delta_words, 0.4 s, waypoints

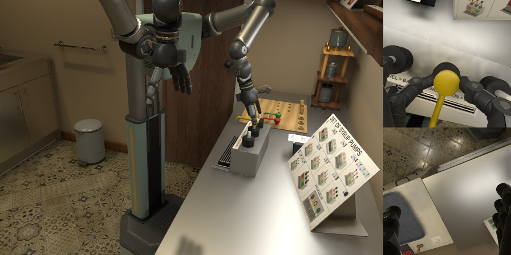R -58 306 826, 0 100 0, 58 0 82, 126, tips 0 -75 145, 23 74 147, 0 74 147, -23 74 147. L 298 561 1234, 34 94 -5, -16 0 -99, 27, tips 0 23 144, 23 -79 145, 0 -22 146, -23 -78 145. Base. Camera 1626, 2 44 90, 100 -3 0

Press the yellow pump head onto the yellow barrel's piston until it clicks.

R right 0 tipaway 0 L left 1 down 13 ccw 1 close 16t500461476i500501500m500556457r500500500 B500500500
